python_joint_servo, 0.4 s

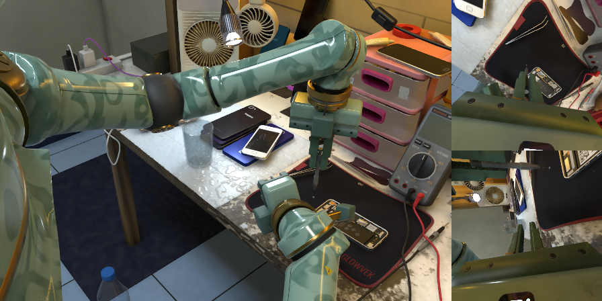R joints 54 -18 -59 56 -118 38 18, 488 313 55, 12 93 -34, 18 -36 -92, 13. L joints 67 35 -36 80 110 -144 133, 592 321 90, 0 1 -100, 80 -60 0, 8. Torso joints 224. Camera 215 -235 568, 28 77 -57, 94 -34 0
right.servo_j([0.941, -0.320, -1.031, 0.972, -2.057, 0.666, 0.306])
right.gripper.move(0.013)
left.servo_j([1.169, 0.617, -0.633, 1.394, 1.925, -2.515, 2.326])
left.gripper.move(0.008)
torso.move(0.224)

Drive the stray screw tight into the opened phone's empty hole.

right.servo_j([0.941, -0.319, -1.032, 0.978, -2.063, 0.666, 0.314])
left.servo_j([1.168, 0.714, -0.750, 1.569, 2.018, -2.449, 2.449])
left.gripper.move(0.000)
